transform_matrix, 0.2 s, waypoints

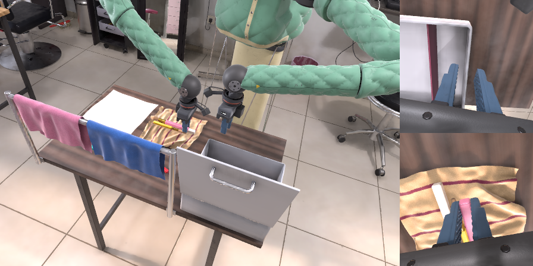R 605 69 822, 0 0 -100, 96 28 0, 14. L 622 257 955, 0 0 -100, -99 -13 0, 24. Camera 1330 587 1653, -62 -38 -69, -60 80 10
right matrix: -0.284 0.959 -0.002 0.605 0.959 0.284 0.000 0.069 0.001 -0.002 -1.000 0.822; gripper: 0.014
left matrix: 0.130 -0.992 -0.004 0.622 -0.992 -0.130 -0.005 0.257 0.004 0.004 -1.000 0.955; gripper: 0.024

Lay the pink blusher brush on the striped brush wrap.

right matrix: -0.283 0.959 -0.001 0.595 0.959 0.283 0.003 0.077 0.003 0.000 -1.000 0.814; gripper: 0.009
left matrix: 0.115 -0.993 -0.005 0.632 -0.993 -0.115 0.003 0.263 -0.004 0.005 -1.000 0.956
